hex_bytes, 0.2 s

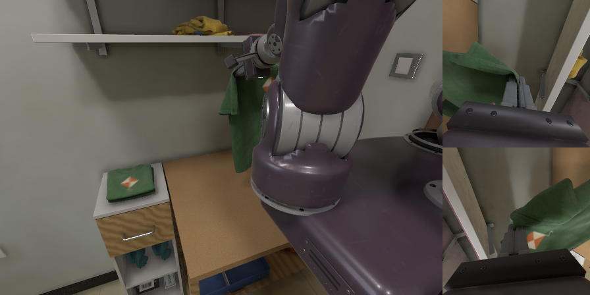R 232 79 709, -32 39 86, 15 92 -36, 4. L 55 74 647, -34 37 86, -13 -93 35, 7. Base. Camera 1322, 0 46 89, 100 0 0

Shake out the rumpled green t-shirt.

8017FF81C800800800FFF80080181C800800800F147C9801801
